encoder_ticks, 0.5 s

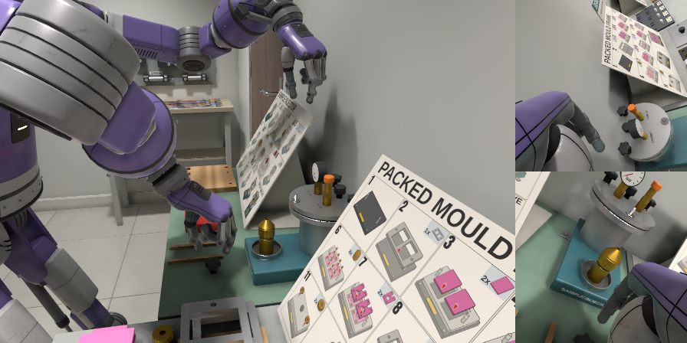R joints 97 30 -124 122 23 -79 119, 390 -69 57, 0 0 -100, 100 -8 0, 20, tips 15 22 125, 15 72 125, 6 43 71, -10 41 64. L joints 88 33 -51 89 73 -81 -11, 564 94 312, 6 7 -100, -56 83 3, 21, tips 15 -22 124, 15 -71 125, 6 -44 75, -10 -40 66. Torso joints 491. Base. Camera 474 -617 423, 0 93 -37, 100 0 0
3156,2384,636,3436,2309,1152,3408,20,15,22,125,15,72,125,6,43,71,-10,41,64,3055,2426,1467,3065,2881,1127,1922,21,15,-22,124,15,-71,125,6,-44,75,-10,-40,66,491,0,0,2048

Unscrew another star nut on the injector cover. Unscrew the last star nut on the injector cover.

3338,2427,697,3443,2500,1235,3225,21,16,22,125,15,71,125,6,43,74,-10,40,65,3038,2262,1404,2812,2818,1257,1769,21,15,-21,124,14,-72,125,6,-44,74,-9,-40,66,492,0,0,2048
